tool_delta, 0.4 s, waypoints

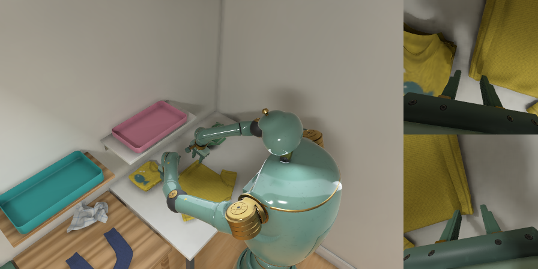R -12 1287 1215, -15 98 13, -74 -19 65, 40. L -168 1287 1040, -15 98 13, 74 20 -65, 40. Base. Camera 2106, 1 67 74, 100 -1 0

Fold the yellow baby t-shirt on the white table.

R500497472500500500500 L501502473500500500500 B500500500
